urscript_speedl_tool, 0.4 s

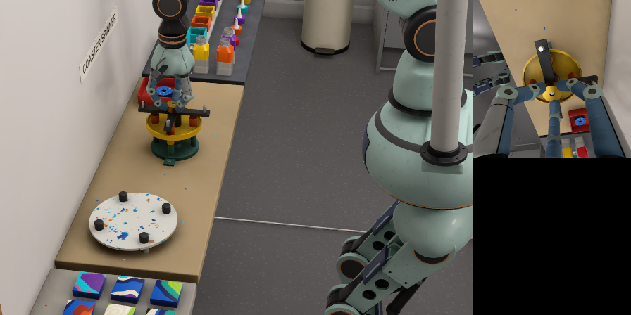R -123 920 1518, -1 100 -1, -67 0 74, 23, tips 0 -19 144, 19 6 145, -15 14 145. Base. Camera 1840, 1 57 82, 100 -2 0

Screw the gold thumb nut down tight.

speedl(in_tool([0.003, 0.001, 0.004, -0.02, -0.02, -0.09]), a=5)
rq_move(239)
set_thumb([-0.001, -0.026, 0.015])
set_index([0.045, 0.005, 0.030])
set_middle([-0.025, 0.040, 0.030])
set_base([0.000, 0.000, 0.000])
